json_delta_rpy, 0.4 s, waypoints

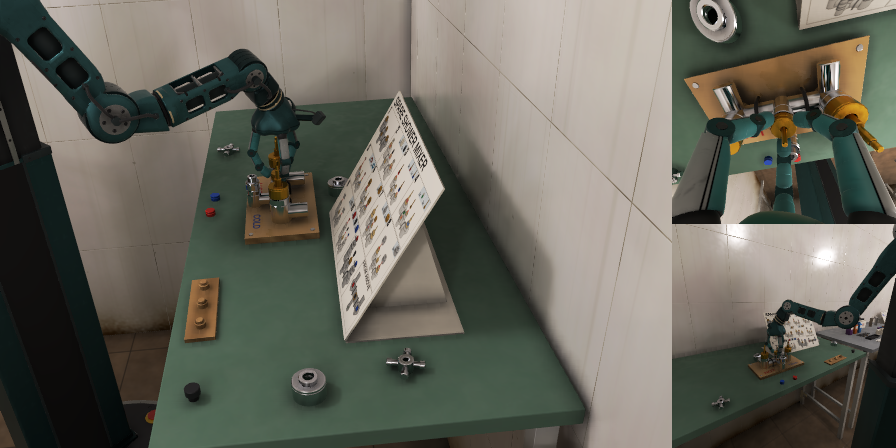R 210 454 941, 0 -4 -100, 6 -100 4, 27, tips 0 -22 152, 18 11 152, -20 11 152. Base. Camera 1145 -423 1544, -58 65 -50, 76 64 -5

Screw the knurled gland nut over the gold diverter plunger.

{"arm": {"position": {"x": -0.7, "y": -0.8, "z": 0.4}, "rotation": {"roll": -0.1, "pitch": 0.0, "yaw": 32.4}, "grip": 0.24, "thumb": {"thumb_x": 0.0, "thumb_y": -4.2, "thumb_z": -0.2}, "index": {"index_x": 2.9, "index_y": 1.7, "index_z": 0.0}, "middle": {"middle_x": -2.8, "middle_y": 1.7, "middle_z": 0.0}}, "base": {"forward": -0.4, "left": 0.0, "turn_left": 0.0}}
